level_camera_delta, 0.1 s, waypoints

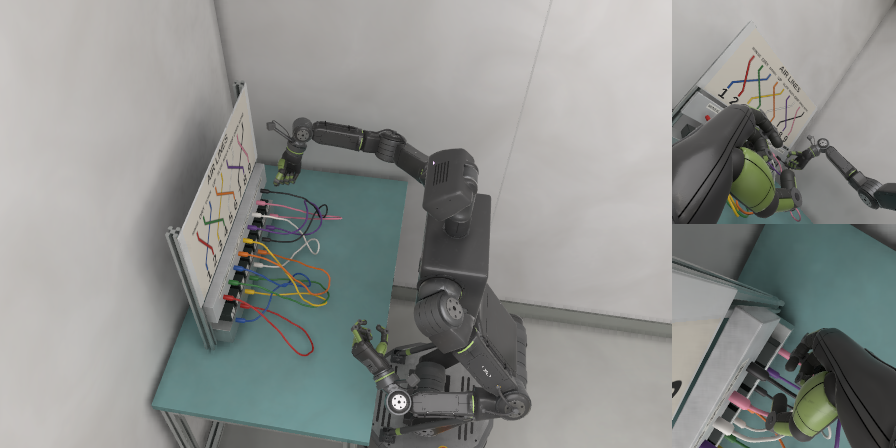R -229 1557 1463, -41 52 -75, -6 80 60, 17, tips 17 25 106, 17 69 108, 6 44 74, -10 40 66, -21 39 59. L 73 1497 901, 10 -9 99, 87 49 -5, 17, tips 17 -25 106, 17 -69 108, 6 -44 75, -10 -40 66, -21 -39 59. Base. Camera 1746, -1 77 64, 100 2 0

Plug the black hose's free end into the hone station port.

R560480500496451513501t500500500i500500500m500500500r500500499l500500500 L500500500501500500501t500500500i500500500m500500500l500500499 B500500500
